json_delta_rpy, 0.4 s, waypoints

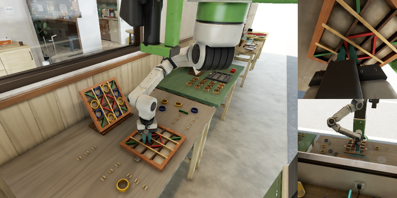R 550 67 28, 0 0 -100, -70 -71 0, 16. Base. Camera 175 571 650, 51 -70 -51, -80 -60 2

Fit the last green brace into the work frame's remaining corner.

{"arm": {"position": {"x": -1.0, "y": -18.2, "z": 32.3}, "rotation": {"roll": 0.0, "pitch": 0.0, "yaw": -7.8}, "grip": 0.21}}
